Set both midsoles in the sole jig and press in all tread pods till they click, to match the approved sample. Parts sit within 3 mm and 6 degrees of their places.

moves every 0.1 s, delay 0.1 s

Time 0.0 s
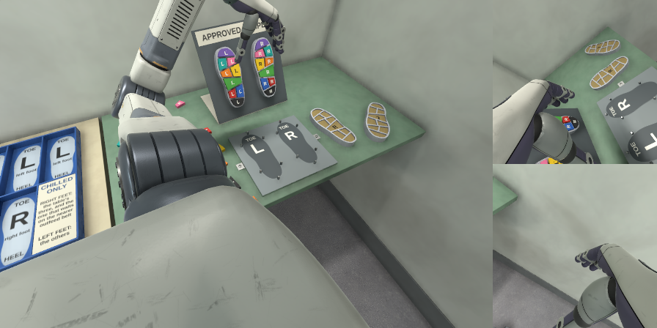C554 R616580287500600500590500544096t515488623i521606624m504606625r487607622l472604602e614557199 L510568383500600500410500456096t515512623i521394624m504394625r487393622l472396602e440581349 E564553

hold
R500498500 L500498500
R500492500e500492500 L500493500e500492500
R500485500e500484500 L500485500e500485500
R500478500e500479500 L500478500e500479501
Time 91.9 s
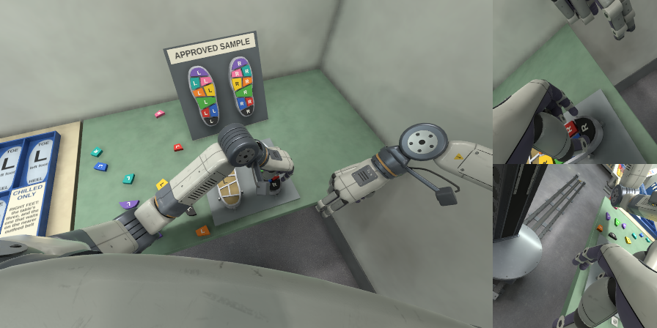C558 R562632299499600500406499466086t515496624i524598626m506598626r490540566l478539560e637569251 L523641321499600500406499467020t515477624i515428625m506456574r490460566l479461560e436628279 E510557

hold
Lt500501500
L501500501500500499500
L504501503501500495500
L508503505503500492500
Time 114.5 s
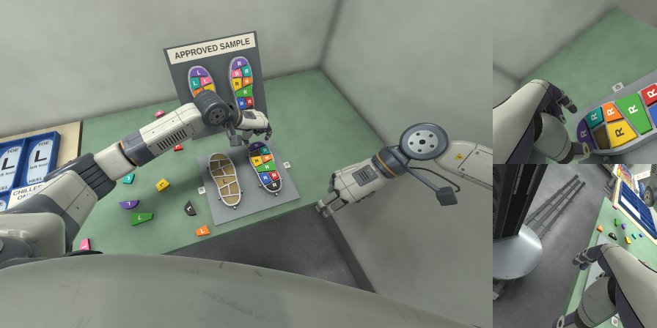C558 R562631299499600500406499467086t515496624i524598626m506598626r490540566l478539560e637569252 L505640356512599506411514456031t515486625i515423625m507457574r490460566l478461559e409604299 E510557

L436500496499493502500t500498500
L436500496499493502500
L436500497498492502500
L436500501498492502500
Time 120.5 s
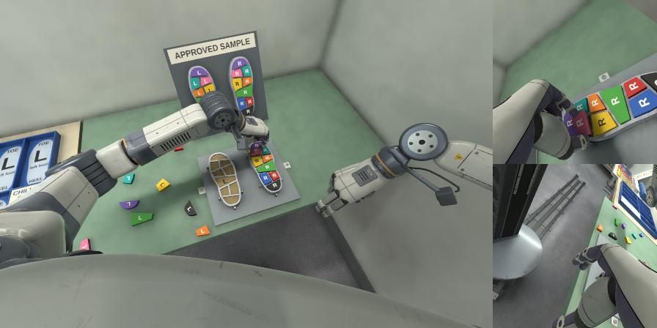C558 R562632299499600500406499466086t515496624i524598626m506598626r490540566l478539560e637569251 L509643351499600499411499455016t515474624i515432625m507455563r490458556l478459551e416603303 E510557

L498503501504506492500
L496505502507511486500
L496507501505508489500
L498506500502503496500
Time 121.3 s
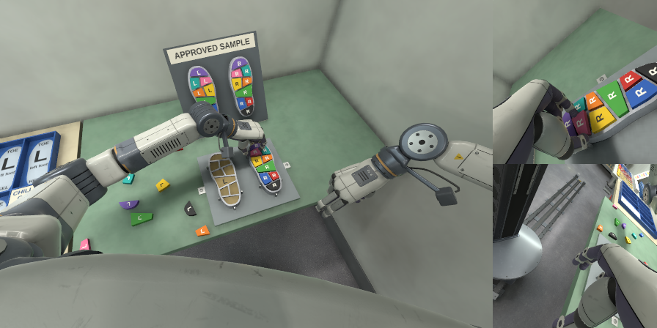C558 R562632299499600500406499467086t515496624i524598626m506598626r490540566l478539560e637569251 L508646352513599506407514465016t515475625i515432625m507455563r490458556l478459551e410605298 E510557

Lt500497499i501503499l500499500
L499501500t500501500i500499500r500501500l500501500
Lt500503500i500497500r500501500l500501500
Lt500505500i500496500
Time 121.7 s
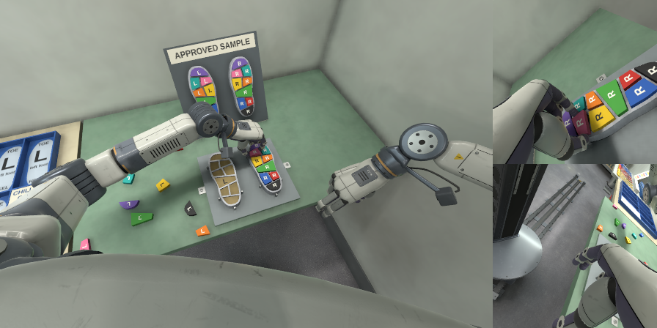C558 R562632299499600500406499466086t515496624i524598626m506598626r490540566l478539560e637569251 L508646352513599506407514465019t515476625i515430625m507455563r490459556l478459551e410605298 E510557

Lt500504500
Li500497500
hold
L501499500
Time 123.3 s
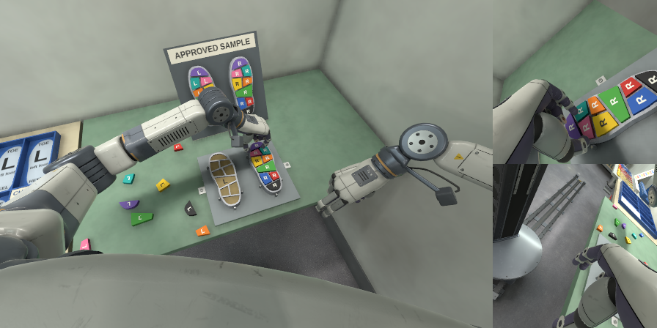C558 R562632299499600500406499466086t515496624i524598626m506598626r490540566l478539560e637569251 L510641352503600501407503464022t515478624i515427625m506457574r490460566l479461560e415602304 E510557

L511505507503500491500
L510506506503500492500
L506510504502500495500
L502513501
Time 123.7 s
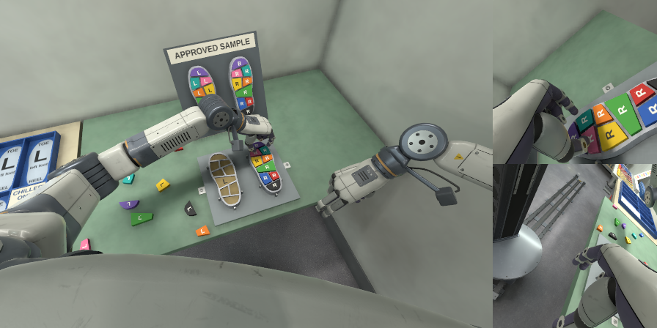C558 R562632299499600500406499466086t515496624i524598626m506598626r490540566l478539560e637569251 L514644354513599505407514465022t515478624i515427625m506457574r490460566l479461560e416605302 E510557

L500515500
L500520499
L500521499t500500501
hold
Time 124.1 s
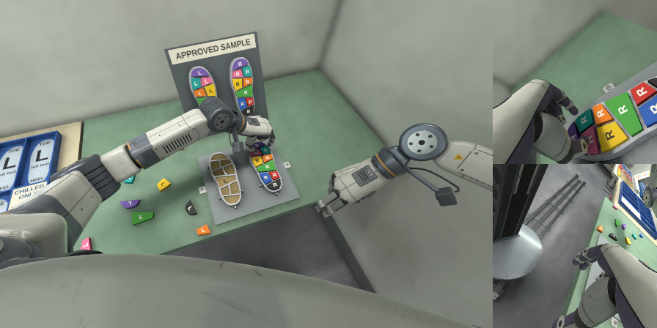C558 R562631299499600500406500466086t515496624i524598626m506598626r490540566l478539560e637569253 L515645356513599506408515465021t515478623i515427625m506457574r490460566l479461560e417606303 E510557

Lt500501502
hold
L501517500
L501506500
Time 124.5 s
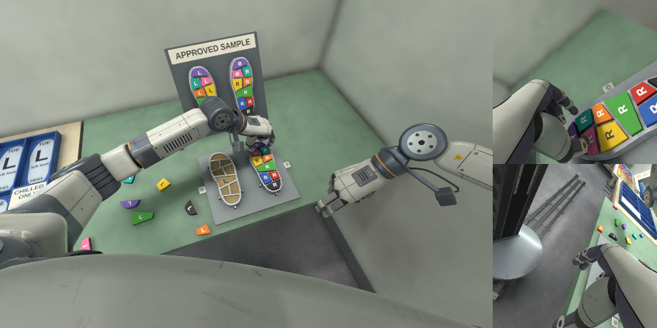C558 R562631299499600500406499466086t515496624i524598626m506598626r490540566l478539560e637569253 L515645356512599506407514465021t515478624i515427625m506457574r490460566l479461560e417606303 E510557

L499494498499502499500t500502501i500499500
L494488490500508499500t500497500i500505500m500500499r500500499l500500499
L485486478500516500500t501491498i501510499m500500497r500500497l500500498
L474490461500526501500t501488497i501512498l501500497
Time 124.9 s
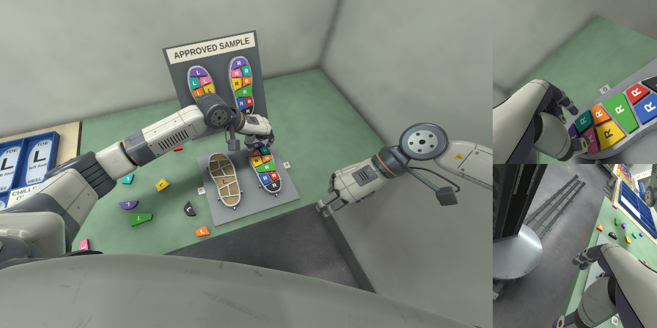C558 R561632298499600500406499466086t515496624i524598626m506598626r490540566l478539560e637569251 L512641351512599504405513472019t515477625i516429625m506457574r490460565l479461559e415604301 E510557

L467495450500534503500t500502500i499498500m500500501r500500501l500500501
L464499446500538503500
L463500445500539503500l500500502
L463500443500539504500
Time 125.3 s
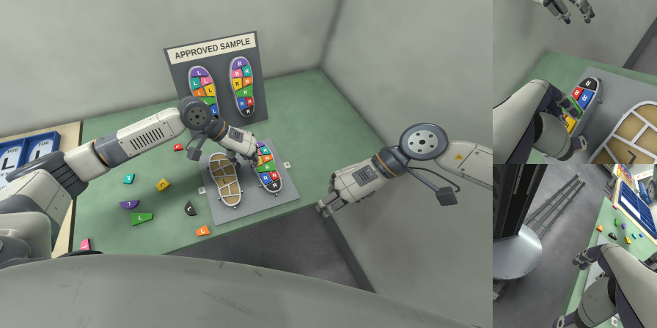C558 R562631299499600500406499467086t515496624i524598626m506598626r490540566l478539560e637569251 L499640331509600499403509520017t515476624i515431625m506457574r490460565l478461559e403599298 E510557

L463500443500539504500
L463500443501539504500
L464501445502538503500
L465503447502537503500
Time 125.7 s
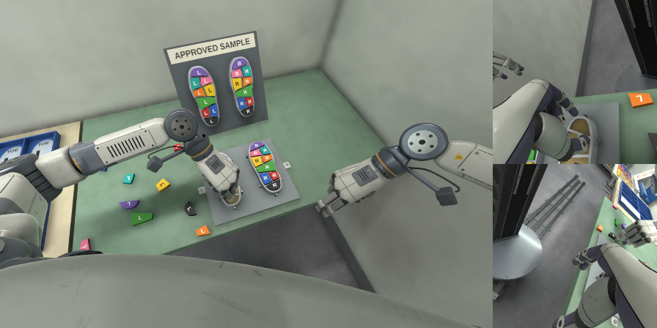C558 R562631299499600500406499467086t515496624i524598626m506598626r490540566l478539560e637569251 L483640307503600499428504569019t515477624i515429625m506457574r490460566l479461559e394595294 E510557

L469505453501533503500
L478507467501524502500e494495497
L487508481501515501500
L494506493500507501500
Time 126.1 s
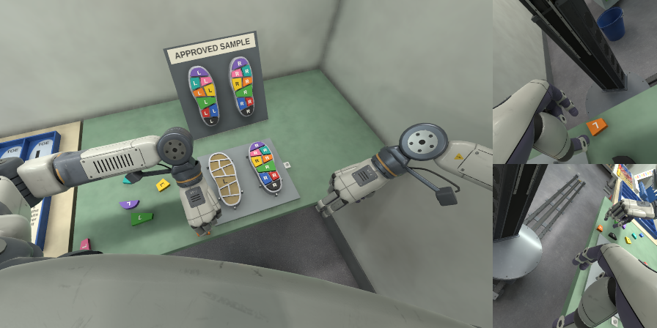C558 R562631299499600500406499467086t515496624i524598626m506598626r490540566l478539560e637569252 L472642290501600501462500593019t515477624i515429625m506457574r490460566l479461559e389592291 E510557

L498503498
hold
hold
L500511500500501501500
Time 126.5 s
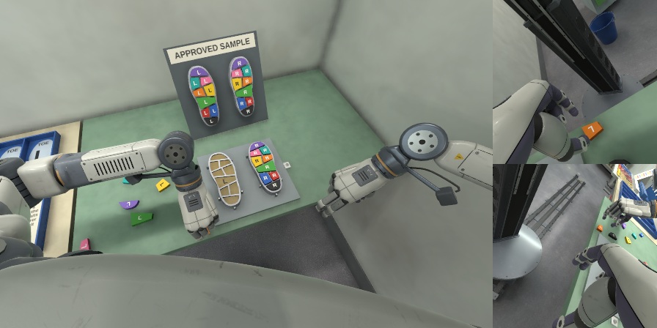C558 R562631299499600500406499466086t515496624i524598626m506598626r490540566l478539560e637569251 L471643289500600500466500594019t515477624i515429625m506457574r490460566l479461559e389592290 E510557

L500521500499501501500
L500523500
L500519500
L500514499
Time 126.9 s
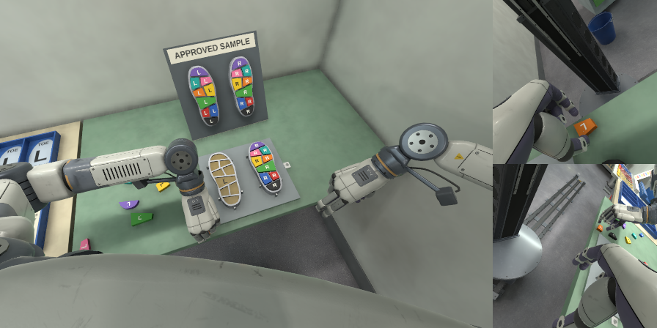C558 R562631299499600500406499466086t515496624i524598626m506598626r490540566l478539560e637569251 L471652289499600499466501594019t515477624i515429625m506457574r490460566l479461559e391595289 E510557

L500509500t500495500i500505500
L500505500i501510500
Lt500495500
L500500500t500496500i500505500
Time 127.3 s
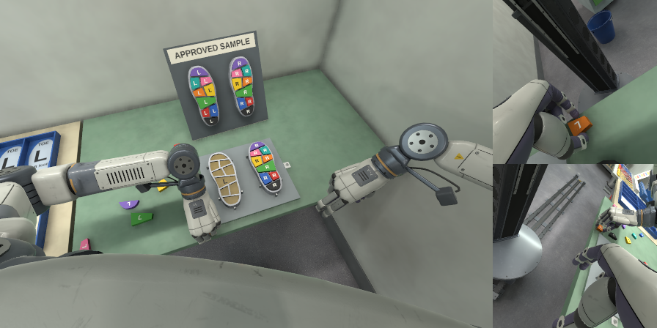C558 R562631299499600500406499466086t515496624i524598626m506598626r490540566l478539560e637569251 L471654289499600499466500594011t515473624i516437625m506457574r490460566l479461559e391596289 E510557

Lt500499500i499500500
Lt500496499i500504499
Lt500494498i501506498m500500497r500500497l500500498
Lt500496499l501500497
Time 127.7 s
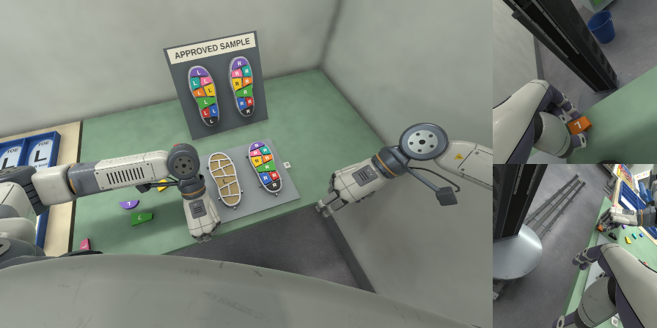C558 R562631299499600500406499466086t515496624i524598626m506598626r490540566l478539560e637569251 L471654289499600499466500594010t515472624i515438625m506457574r490460566l479461559e391596289 E510557

L500499500t500495499m500500497r500500497
L500492500m500500497r500500497l501499497
L500483501m500500497
L501476505t501494499m500500497r500499498
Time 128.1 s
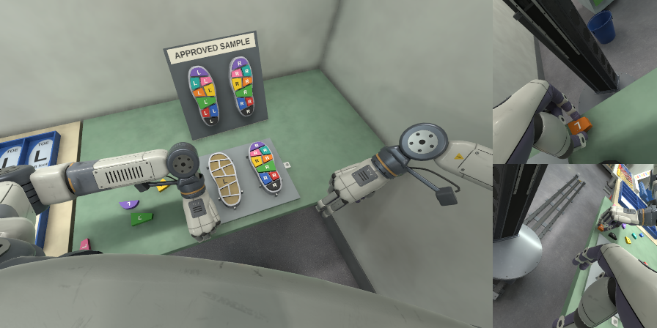C558 R562631299499600500406499466086t515496624i524598626m506598626r490540566l478539560e637569251 L471652289500600499466500594009t515472624i516439625m506457570r490460562l479460556e391596289 E510557

L502472513500501500500i501505499m500500497r500499498l500499498
L505474533i501506499
L509480552500501500500t501494499m500499498r500499498
L511489564500502500500t500493498i500507498m500499498l500500499
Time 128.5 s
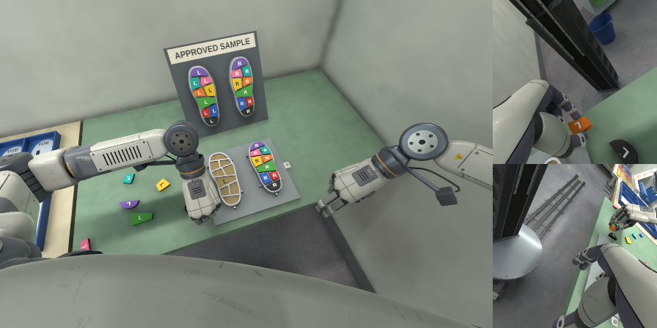C558 R562631299499600500406499467086t515496624i524598626m506598626r490540566l478539560e637569252 L473641299500600500467500594009t515471624i516438625m507456567r490459559l479459554e392593294 E510557

L511497566t501492498i501508498r500499498
L510503562500502501500t501491498i501509498m500500498l500499499
L509507553t501490498i502510497r499499498l500499499
L506510537501501500500t501489497i502511496l500499499
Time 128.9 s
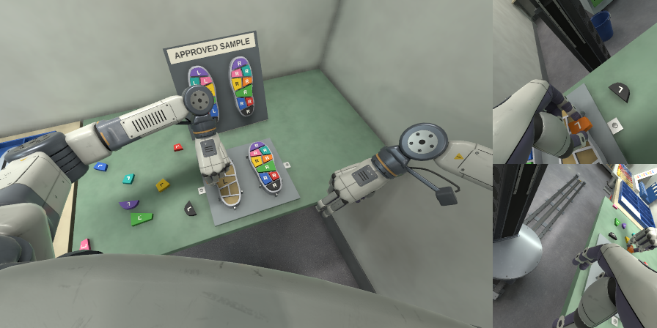C558 R562631299499600500406499466086t515496624i524598626m506598626r490540566l478539560e637569251 L477640328499600499470501595009t515471624i516439626m507456564r490458557l478458552e409592307 E510557

L503512520501501500500t501488497i502512496m500499499l500500499
L501509508
Li501511497
hold
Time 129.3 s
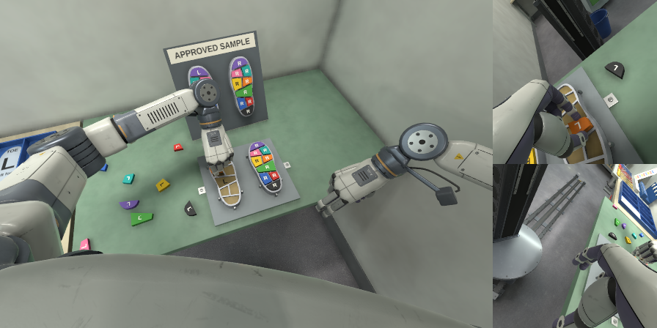C558 R562631299499600500406499466086t515496624i524598626m506598626r490540566l478539560e637569251 L478644333499600499471501596009t515471624i516439625m507455563r490457556l478458551e413593309 E510557

hold
L502503498501498500500
L504505496501496500500
L503506497
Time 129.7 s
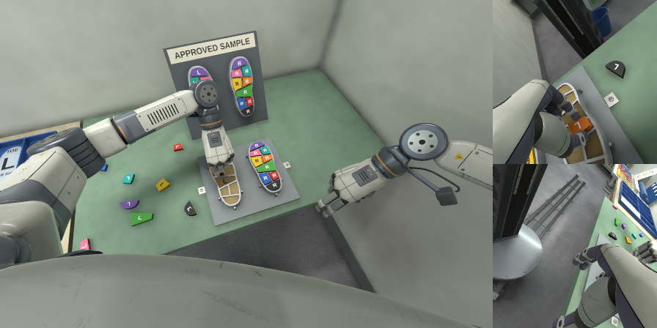C558 R562631299499600500406499466086t515496624i524598626m506598626r490540566l478539560e637569251 L479644333499600500469500595009t515471624i516439626m507455563r490457556l478458551e412593309 E510557

L501506498
L500506499
L500504500t501491498i501509497
Lt500497499i500503499
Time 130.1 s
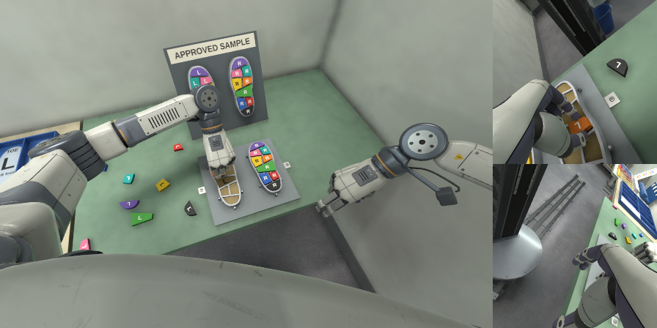C558 R562631299499600500406499467086t515496624i524598626m506598626r490540566l478539560e637569251 L479647332499600500467500595009t515471624i516439626m507455563r490457556l478458551e412594308 E510557

Lt500501500i500499500
Lt500503500i500496500
Lt500504500i500495500
Lt500505500i499492500m500502503r500500502l500501501
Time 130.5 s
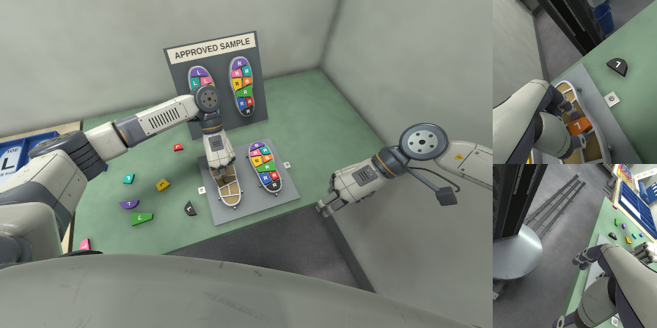C558 R562631299499600500406499467086t515496624i524598626m506598626r490540566l478539560e637569251 L479647332499600500467500595014t515474624i516436625m507455563r490457556l478458551e412594308 E510557

Lt500502500i499495500m500501504r500502507l501503503
Lt500499500m500502507l501502505
L500499500m500501507r500501503l501501503
L500493500i500501500m500500505r500500502l500500502e497494502
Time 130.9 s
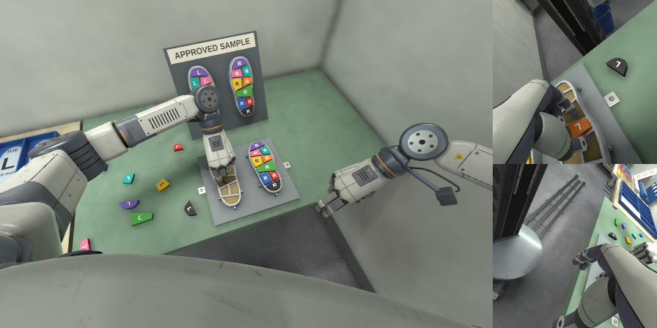C558 R562631299499600500406499466086t515496624i524598626m506598626r490540566l478539560e637569251 L479647332499600500467500595017t515476624i515430626m507457570r490459563l479461556e412594308 E510557

L500487500m499499503r500500502l500500502
L503489497496499498500m500500502
L505493494491499496500m500500502r500500502
L506499493489500496500l501500502
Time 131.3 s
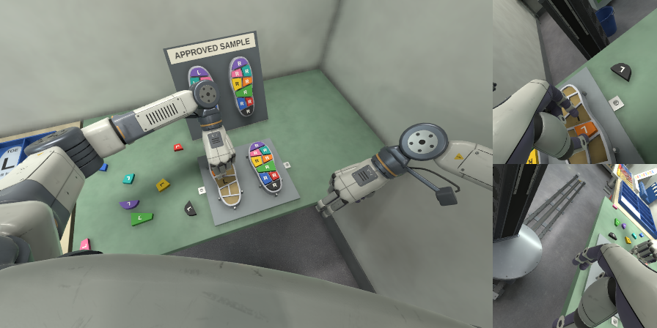C558 R562631299499600500406499467086t515496624i524598626m506598626r490540566l478539560e637569252 L481643331502600494467506594016t515475624i515431626m507457573r490459565l478461558e412593309 E510557

L505503493491500497500
L504508495494500498500
L501512498l500500501
L500515500
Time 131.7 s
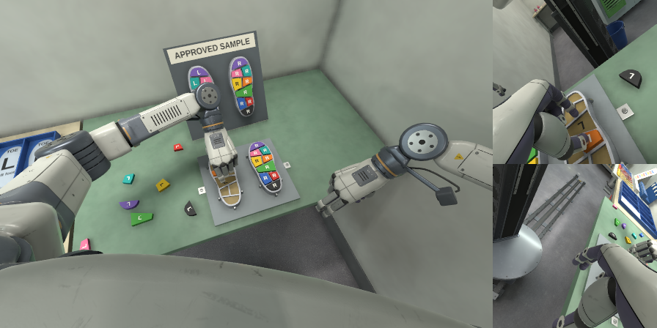C558 R562631299499600500406499466086t515496624i524598626m506598626r490540566l478539560e637569252 L482644329506599486467515593015t516474624i515431626m507457574r490459566l479461559e415595309 E510557

L500519499
L500519498t499502501
L499518497
Lt498504502
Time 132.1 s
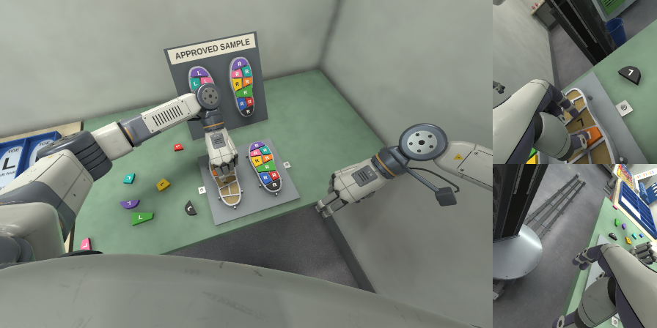C558 R562632299499600500406499466086t515496624i524598626m506598626r490540566l478539560e637569252 L482645330505599488467513593013t517472623i515431626m507457574r490459566l478461560e415595310 E510557

Lt497505502
L499515496t497506503
L499504496t497507503
L498492496t497510503i500497500
L489487496498501500500t498510501
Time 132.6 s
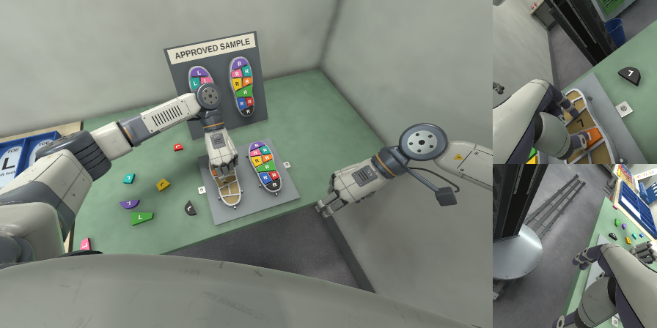C558 R562631299499600500406499466086t515496624i524598626m506598626r490540566l478539560e637569252 L482644329505599487467514593016t515475625i515431626m507457574r490459566l478461560e414595309 E510557

L477487493500503500500t500504500
L460492487502505500500t501498499
L447496484503507500500e457485480
L440499483504507501500t501497499
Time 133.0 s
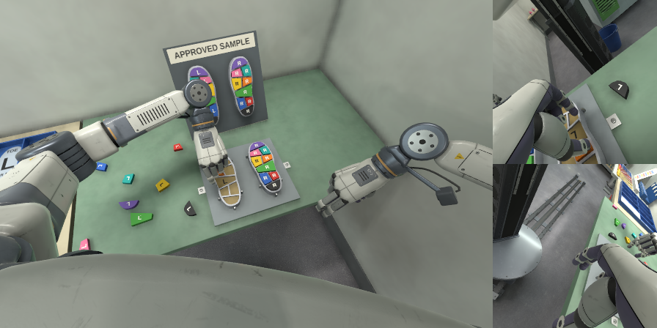C558 R562631299499600500406499467086t515496624i524598626m506598626r490540566l478539560e637569251 L473640325504599487471513595024t514481626i515428626m507457574r490459566l478461560e406593305 E510557

L440500483503507501500
L442500482503507501500
L442500482503507501500
L441500482504507501500
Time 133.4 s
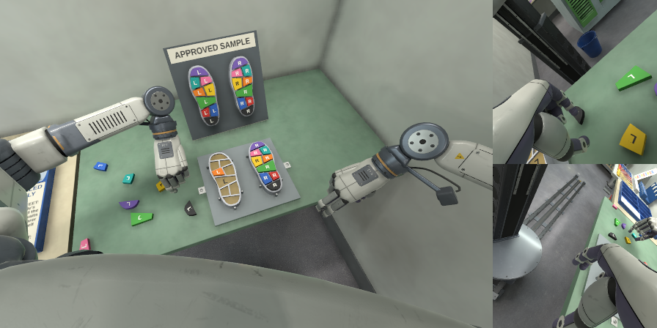C558 R562631299499600500406499467086t515496624i524598626m506598626r490540566l478539560e637569251 L444639317502600494482507598021t514478625i515428626m507457574r490459566l478461560e383582290 E510557

L442501483504507501500
L445503484503507501500
L451505485502506501500
L466507490502504501500
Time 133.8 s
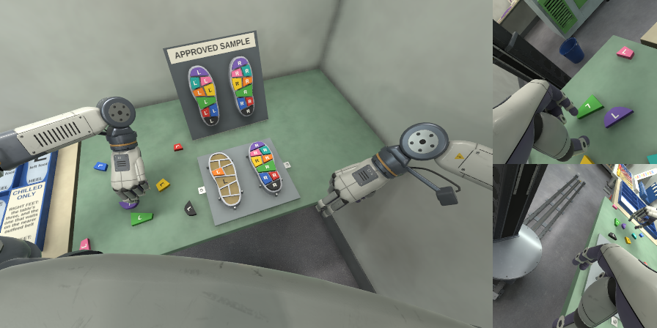C558 R562631299499600500406499467086t515496624i524598626m506598626r490540566l478539560e637569251 L423640311501600498491502600021t515478625i515428626m507457574r490459566l478461560e373573279 E510557

L481508495501503500500
L492506498
hold
L500500500500500501500
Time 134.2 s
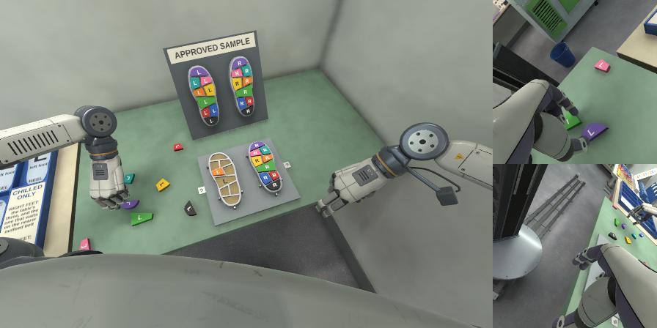C558 R562631299499600500406499467086t515496624i524598626m506598626r490540566l478539560e637569251 L412643308501600500496500600021t515478625i515428626m507457574r490459566l478461560e370568273 E510557

hold
L501502500
L501511500
L501520501500499500500
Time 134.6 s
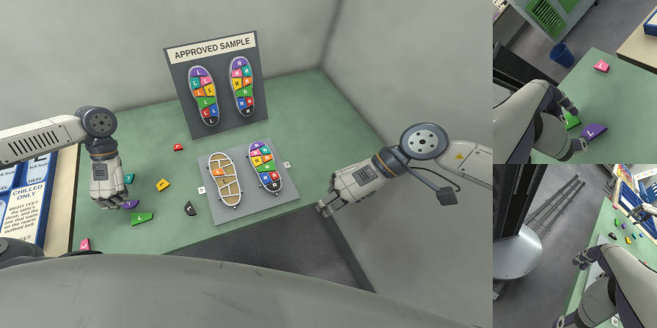C558 R562631299499600500406499467086t515496624i524598626m506598626r490540566l478539560e637569251 L413643308500600500496500600021t515478625i515428626m507457574r490459566l478461560e370569274 E510557

L501523501
L501520500
L500514500
L500509500t500494500i500507500
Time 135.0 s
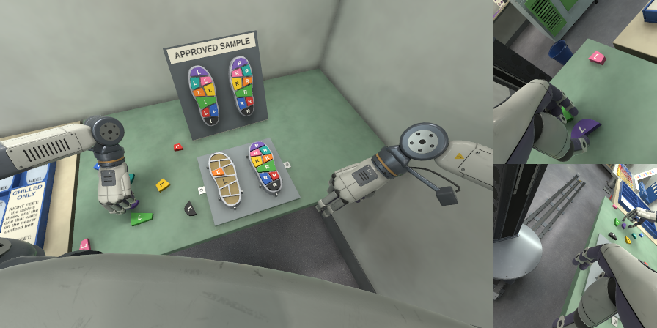C558 R562631299499600500406499466086t515496624i524598626m506598626r490540566l478539560e637569251 L413652308500600500495500600021t515478625i515428626m507457574r490459566l478461560e371573275 E510557

L500505500t500497499i500503499
Lt501493499i501507499m500500499r500500499l501500499
Lt500496500i500505500m499500500r500501500l501500500
Li500503500
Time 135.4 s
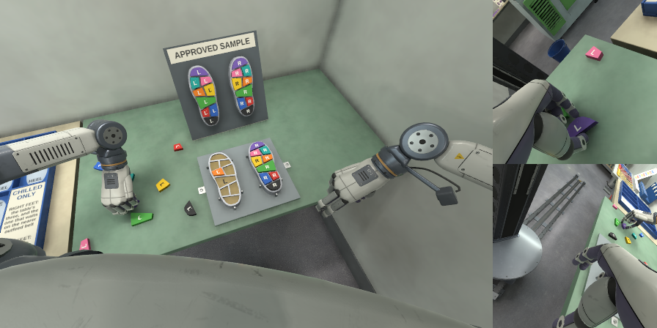C558 R562631299499600500406499466086t515496624i524598626m506598626r490540566l478539560e637569251 L413654308500600500495500600012t515473624i516434625m507457574r490459565l479461559e372574275 E510557

Lt500502500i500499500m500500501r500500501
Lt500497499i500503499m500499500
Lt501493498i501507498m500500497r500500497l500500498
L500498500t501489497i501511497
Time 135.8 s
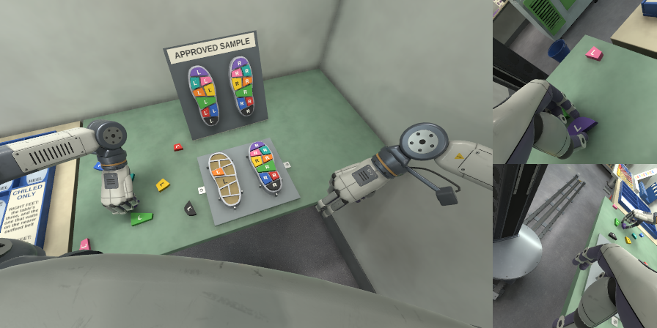C558 R562631299499600500406499466086t515496624i524598626m506598626r490540566l478539560e637569251 L413654308500600500495500600012t515473624i516435625m506457574r490460566l479461560e372574275 E510557

L500491500m500500497r500500497l501500497
L500484500500499500500m500500497r500500497l501499497
L501482501500492500500m500500497
L504481503500483500500m500500497r500500497l500500498
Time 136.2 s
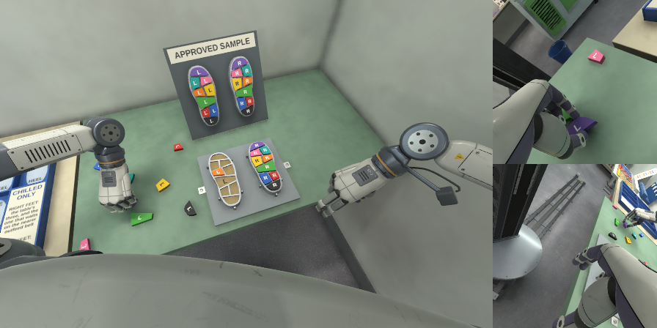C558 R562631299499600500406499466086t515496624i524598626m506598626r490540566l478539560e637569251 L413650308500600500495500600009t515470623i515437625m506456570r490460562l479461556e371572275 E510557

L512479507500472500500m500500497r500500497l500500498
L520479511500464500500
L526484516500460500500m500500497r500499497l500499498e497489498
L529490518500460500500e498492499
